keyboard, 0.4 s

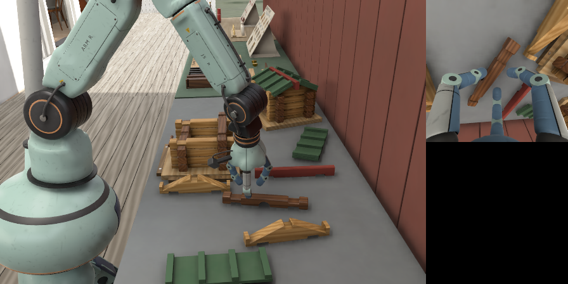R 68 540 857, 4 97 24, 15 -24 96, 42, tips 0 -29 147, 25 14 147, -25 15 147. Base. Camera 604, -2 43 90, 100 5 0

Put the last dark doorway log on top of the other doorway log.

> d2 r1 w1 k1 z2
